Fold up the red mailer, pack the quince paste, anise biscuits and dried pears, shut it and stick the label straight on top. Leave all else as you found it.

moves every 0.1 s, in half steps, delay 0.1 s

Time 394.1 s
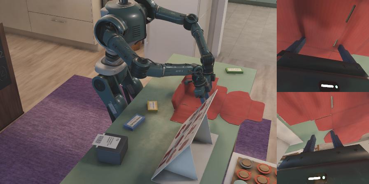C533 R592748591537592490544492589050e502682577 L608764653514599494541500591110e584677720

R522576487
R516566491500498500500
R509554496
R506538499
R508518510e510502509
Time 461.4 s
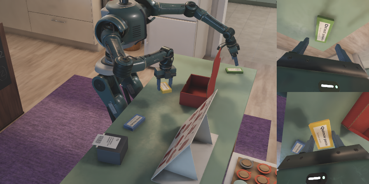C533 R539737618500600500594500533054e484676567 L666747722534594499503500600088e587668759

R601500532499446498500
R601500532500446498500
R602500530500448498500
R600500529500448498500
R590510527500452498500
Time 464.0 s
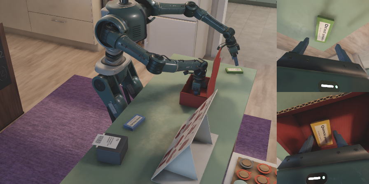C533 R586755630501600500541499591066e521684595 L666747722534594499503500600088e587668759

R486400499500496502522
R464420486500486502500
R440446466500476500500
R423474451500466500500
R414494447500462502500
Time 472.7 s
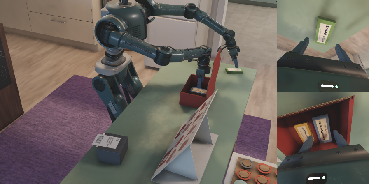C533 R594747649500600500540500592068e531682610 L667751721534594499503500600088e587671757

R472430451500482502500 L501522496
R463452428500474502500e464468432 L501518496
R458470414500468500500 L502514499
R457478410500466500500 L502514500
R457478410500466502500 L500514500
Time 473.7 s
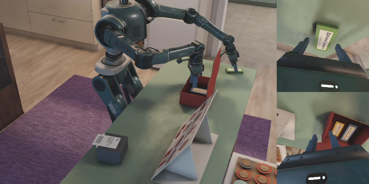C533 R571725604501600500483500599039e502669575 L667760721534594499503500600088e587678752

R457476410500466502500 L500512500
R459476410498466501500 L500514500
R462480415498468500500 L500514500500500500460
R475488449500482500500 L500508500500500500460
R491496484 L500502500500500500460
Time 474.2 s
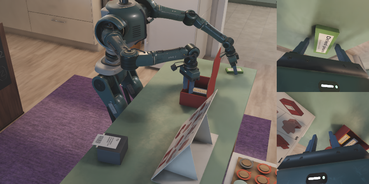C533 R561719583501600500457500590039e489667568 L667763721534594499503500600082e587680750

L500500500500500500460
L500500500500500500460
L500500500500500500460
R500500500 L500500500500500500490
R500500500500498500500 L500500500500500500490
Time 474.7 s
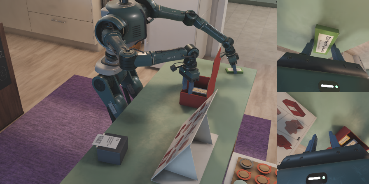C533 R561719583500600500457500590039e488667568 L667763721534594499503500600055e587680750

L500500500500500500490
hold
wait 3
L500452500
L500404498
L494384499e502418544
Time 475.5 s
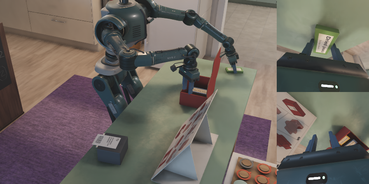C533 R561719583500600500456500590039e488667568 L667760721534594499503500600055e587678752

L481394495500502502500
L449422490501504504500
L416452483503506507500
L396476480502508509500
L390492479502510511500e484474543
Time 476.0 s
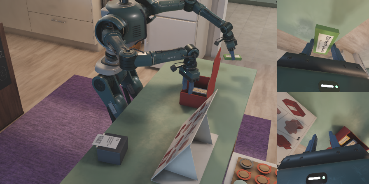C533 R561719583500600500456500590039e488667568 L653735718532595499507499600055e584658769

L388498478502510511500e486480534
L388500476502510511500e487484528
L393500465500510508500e493486513
L398500452501510506500
L411502434499510504500
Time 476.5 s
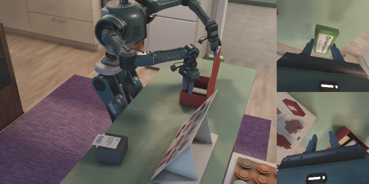C533 R561719583500600500456500590039e488667568 L626735711525597498515498599055e582654775

L422502418498512501500
L437502407499512498500e521492427
L450502398497510495500
L455502395497510495500
L456502395497510495500
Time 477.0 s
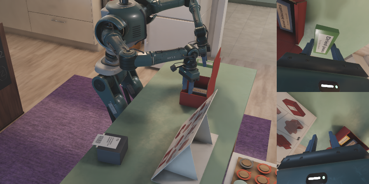C533 R561719583500600500456500590039e488667568 L607735689525597495525499597055e586652760

L456502397497512495500e506502405
L456502397497512495500e499502405
L456500395495510495500e493506406
L458502398495510495500e488508411
L462512409497510495500
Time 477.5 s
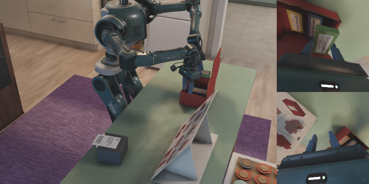C533 R561719583500600500456500590039e488667568 L595736660529595490535499594055e587654734

L467520422497508495500
L480516452
L492506480
L497500495500502500500
hold
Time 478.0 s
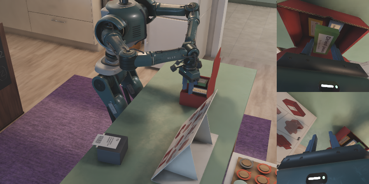C533 R561719583500600500456500590039e488667568 L588739643532594487540500592055e584658718

hold
hold
hold
L501500502
hold
hold
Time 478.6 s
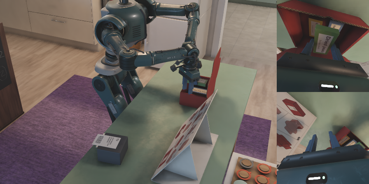C533 R561719583500600500456500590039e488667568 L588739643532594487541499591055e584658718

hold
L509524496500498500500
L518548494
L513562497500498500500e497534485
L504564499e494532488
L498556500e494534488
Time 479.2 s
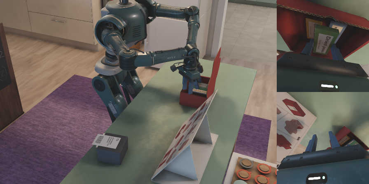C533 R561719583500600500456500590039e488667568 L591748642532594487539499592055e583664716

L500544502500500500511e496526493
L500524500
hold
L500500500
hold
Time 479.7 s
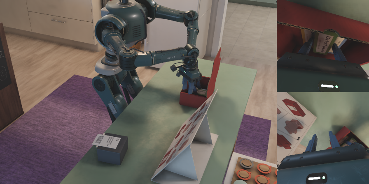C533 R561719583500600500456500590039e488667568 L591758642532594487539499592066e582669714

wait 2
L496452501
L495404505500502500474
L498392518502506500500e512428536
L506404534503514503500e513434550
L523430561508526508500e517450578
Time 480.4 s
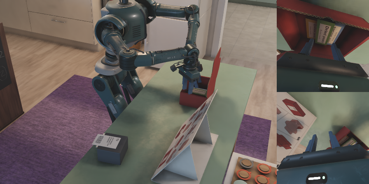C533 R561719583500600500456500590039e488667568 L590742644531594487541499591055e584659719

L535456588512536511500
L541468600514540511500
L540470602514542511500
L540472602514542511500
L542472602514542511500e492488586
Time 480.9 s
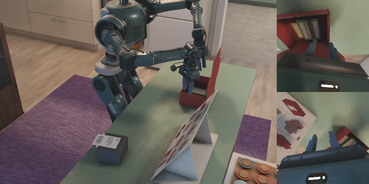C533 R561719583500600500456500590039e488667568 L598728667518598488569496573040e587651744

L542472602516542512500
L542472602516542510500
L541474598514540509500
L537476589512536509500
L524484557509524506500e489492528
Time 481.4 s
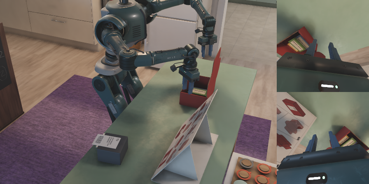C533 R561719583500600500456500590039e488667568 L609720695504600496592498540040e584650766

L511492525505512503500
hold
hold
L500500500
hold
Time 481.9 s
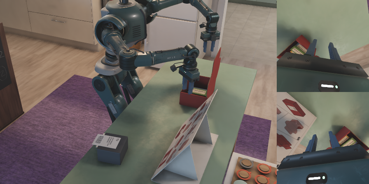C533 R561719583500600500456500590039e488667568 L612718702500600500596500529040e583649770

R507498504500496500494 L503498495498504501494
R540486515507476497500 L522486468485524503500
R576472528514452493500e560488524 L541474440470546505500
R593466532516442491500 L551468430463556508500
R593464532517442490500 L549466429461558507500
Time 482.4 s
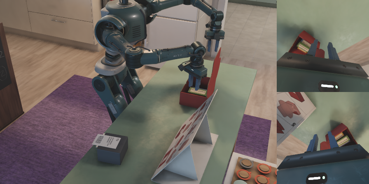C533 R572715587503600508435496576033e495666571 L618714694495599486600506505034e584651768

R589464533517442490500 L547468431464556506500
R579470531514448491500 L541472440468550507500e515522434
R551482520508466494500 L526482461477532503500e508508457
R523492507503486497500 L512492484490514500500e502506482
R504496501500496498500 L503496497e502504492
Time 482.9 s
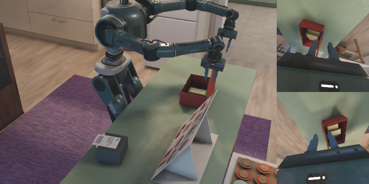C533 R592708594503598521409494542033e515663584 L628706679479591464592506462034e588656753

L500498498e500498498
L500500500500500500500
hold
hold
R495530503499502498490 L489526487499502498490
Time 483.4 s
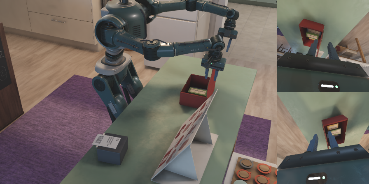C533 R592707594503598521409494541033e516663585 L628706679478591464592506461034e588657752

R492556506499506496500 L477550474497504495500
R496562509 L480558473499504496500
R502552511 L487550478
R502532509 L493532488
hold
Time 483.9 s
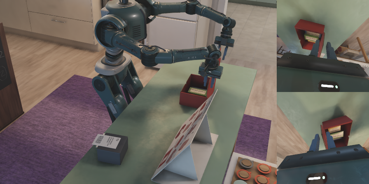C533 R591721596505598521410496543023e513670583 L624719673480591463591504459024e588663751

hold
R500500500498500500476 L500498500500500500476
hold
R500500500500500500500
hold
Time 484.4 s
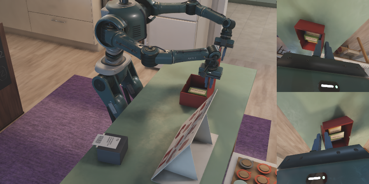C533 R591721596506598520410497543008e513670583 L624718673480591463591504459008e588663751

hold
hold
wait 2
R488500506499530498500 L484498507499470498500e494482544
R478500513497558497500 L467498511499442496500
R475500519499570498500 L457496509499432496500
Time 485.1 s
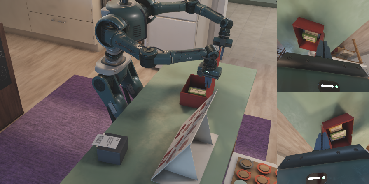C533 R590721597510598518417498556002e511670581 L622718674487591461597502474002e588661755

R479500522500572500500e472496479 L459496501498430500500
R482500523500572500500e479490485 L460498495498430500500
R484500525500572500500e489492493 L459498491498430500500e493460504
R487500528499570498500e495496495 L458500486496430499500e498466489
R491502529499570498500e504496501 L461502483496430499500e505490477
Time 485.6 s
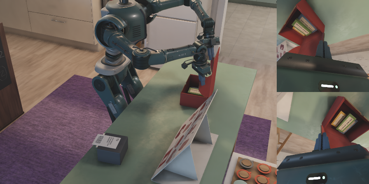C533 R584721603521598506471500596002e503669575 L611718673518591462592499540002e585652766

R493504529501570496500 L462504479497430497500e510502457
R495504530499572494500 L465504475495430497500
R497506532499572487500 L466506471491430494500
R495508530498568483500 L467510474488432489500
R488514524495544476500 L468518488484454482500
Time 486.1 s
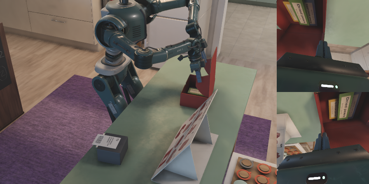C533 R583722612527596489537501593002e505669577 L601720667545586478547498588002e587651753

R480518516489518469500 L472524504484482474500
R475522511485504468500e473514483 L475526511484498470500e504522484
R477524509485502468500e476516488 L475528513484500470500e502528482
R480524508484502470500 L477530511486498472500e503540478
R482524508486502472500 L480532508485498474500e502546474
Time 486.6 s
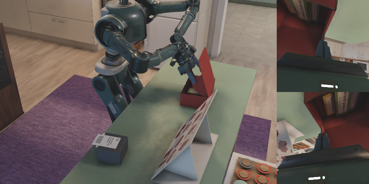C533 R577727616552582475548497587002e501674574 L594726668570566473535501594002e588657743

R484524507485502474500e496518501 L484530507485500476500e500544473
R487524505487500476500e493528503 L486528507488500479500
R491516504491500486500e493530503 L490520506491500486500
R496508501495502495500 L493512503495500495500
hold
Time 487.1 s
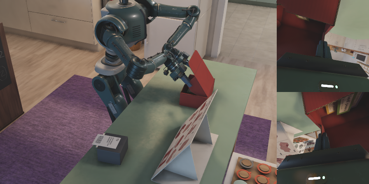C533 R574733618568565467547495588002e498681574 L591733669582546467536503593002e588668736

hold
R502502499500502502522
hold
hold
hold
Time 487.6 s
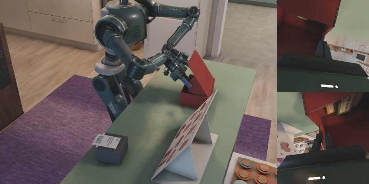C533 R574733618568565466548496588023e498682574 L591733669582546467536503593002e588669735

R498498501
R474478504501498504500
R446454504502496511500
R440456474504490526500
R452474433507484543500e421436459
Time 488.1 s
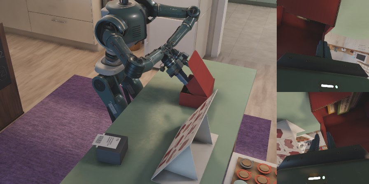C533 R566727618564570469546498589024e495679572 L590733669582546467536503593002e588669735

R476468427503470550500e435430471
R498448446497456549540e469432485
R509436469492448543540
R514434483489444539540
R519436498486438534500
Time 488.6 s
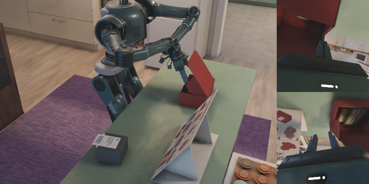C533 R563712603535593485503514599045e485660567 L590733669582546467536503593002e588669735

R522438513485436527500
R525440524487434522500
R528442529488434518500
R538448540489434514500
R551456555493434513500e563470539
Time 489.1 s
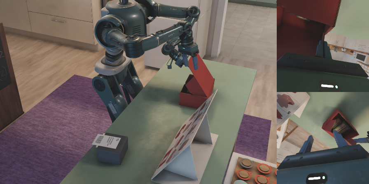C533 R570697609523597491447520583067e494653571 L590733669582546467536503593002e588669735

R564472568499444506500
R573488576504456499500
R572502578509464496500
R569504574509470496500
R548504550507480496500
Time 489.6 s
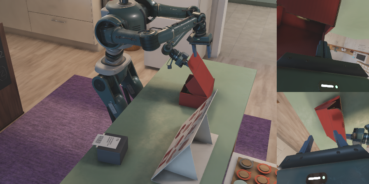C533 R588692628522597504415517551067e513650584 L590733669582546467536503593002e588669735

R523502526503490497500
R507500506
R502500500
hold
hold
R486536509502496500500e494512490
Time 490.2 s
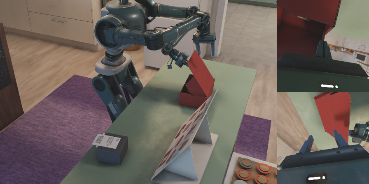C533 R593692633523597507412517545067e519651589 L590733669582546467536503593002e588669735

R471568520500492500500e490528483
R462562522499494496500e483524478
R461538518497498493500
R466532515494502488500
R471540510493502484500
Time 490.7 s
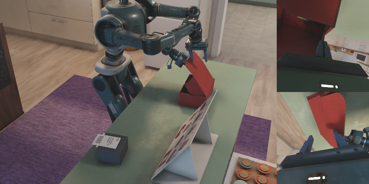C533 R585705638527596507412522542067e515655585 L590733670582546467536503593002e588669735

R478550507493502484500
R485558503491504484500
R494558501491504484500
R496554501493504484500
R496536501496502491500
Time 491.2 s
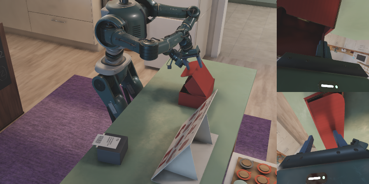C533 R581717640543590499418539542066e512661581 L590734670582547467536503593002e588669735

R496518499
R501498496501498506500
R503478497502498509500
R505476497503500507500
R502488499
